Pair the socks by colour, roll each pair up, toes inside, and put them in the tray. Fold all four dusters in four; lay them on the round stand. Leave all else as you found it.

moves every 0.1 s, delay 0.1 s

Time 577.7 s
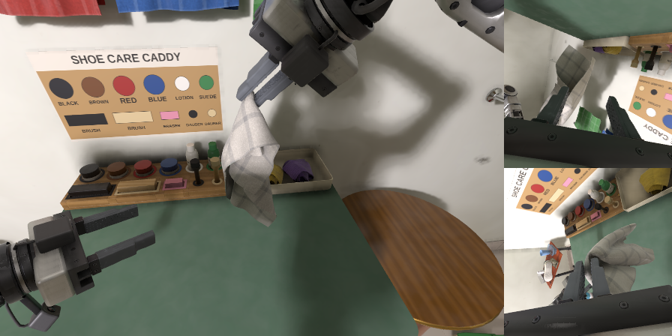C537 R496527333440571536578562510012e593522303 L457574316577516562437500578060e369536235 E490537

R499467500499500504500 L507496503504504494500
R499467500500500504500 L508496503505504494500
R498468499500500504500 L509496504505505494500
R499469500499500505500 L509497505505505493500
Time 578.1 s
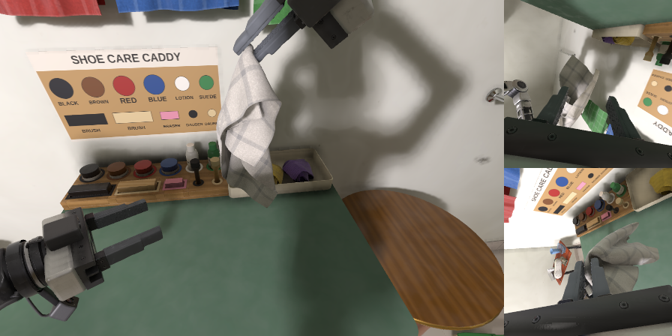C537 R496515333436568535575566509012e591518304 L460572318581506558442500582060e370537239 E490537

R499470500499500505500 L510497504505505492500
R499473500500500504500 L510496504506505491500
R499475500500500503500 L511496505506505490500
R499476500500500503500 L512496505506505489500
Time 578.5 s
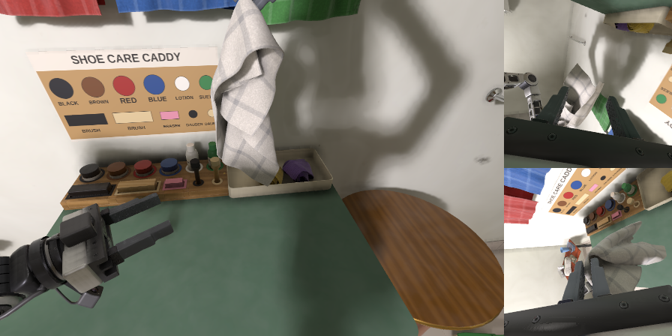C537 R496502333432564535571570509012e589513304 L464571320586491551449500586060e372540247 E490537

R499477500500500503500 L513496505506504489500
R499479500500500504500 L514496505505504489500
R498480500500500504500 L514497506505505490500
R499481500499500503500 L515497506506505490500
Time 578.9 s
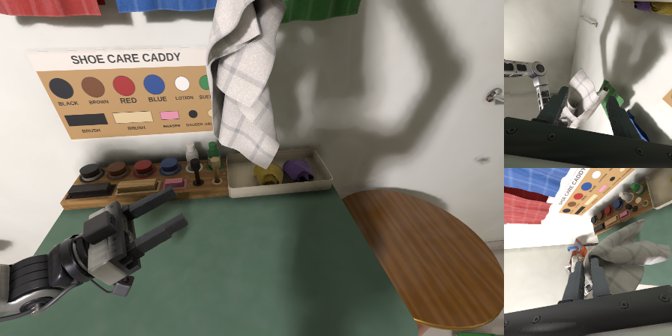C537 R495493333428561534567574509012e586510304 L470569322586473543455501589060e376546256 E490537

R499483500499500503500 L514497505505504491500
R499487500 L512498504504503493500
R499491499500500502500 L508498503503502495500
L504499502501501497500
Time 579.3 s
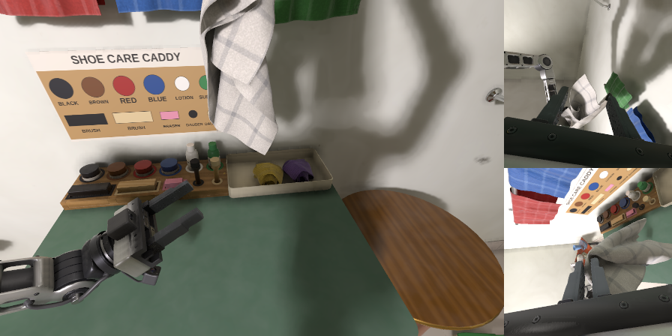C537 R495486332426559534564576508012e584507304 L476568324584459536461500592060e383552264 E490537

R500499500
hold
hold
hold
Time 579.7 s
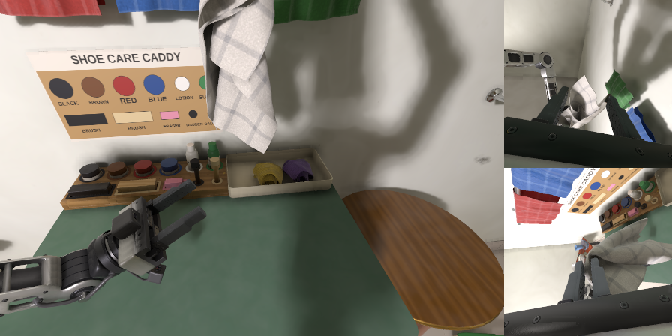C537 R495485332426558534563577508012e584506304 L476568324583458535461500592060e384553265 E490537

hold
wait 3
L501499503501502499490
L503498506501504498500
L506497509501506496500
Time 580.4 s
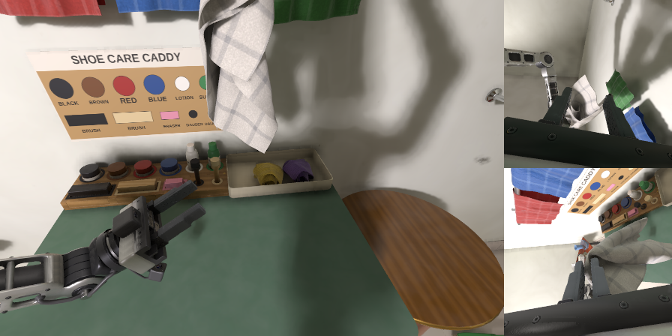C537 R495485332426558534563577508012e584506304 L477568325584457533463500593050e384553266 E490537

L508496510501508495500
L509494511501509495500
L511492510501509495500
L513490508502509495500
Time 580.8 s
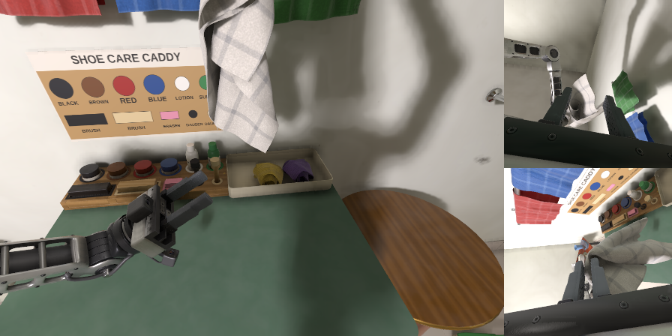C537 R495485332426558534563577508012e584506304 L481565330584450521476501597050e392554275 E490537

L514489507502509495500
L514489507501509495500
L515488505501510494500
L517486503501509494500
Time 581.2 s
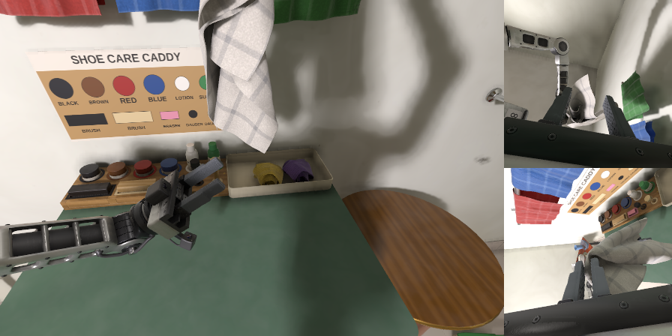C537 R495485332426558534563577508012e584506304 L486561332582444510489500599050e399554280 E490537

L519485502501508495500
L520484500500508495500
L521483499500507495500
L520483499500504497500
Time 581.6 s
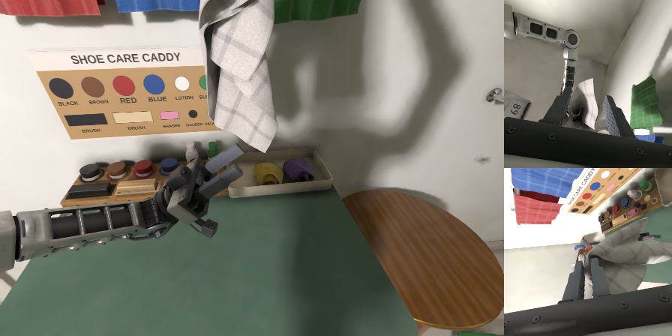C537 R495485332426558534563577508012e584506304 L496553333577436498503499600050e410555287 E490537

L519484499
L515487499
L510491500
L505495500
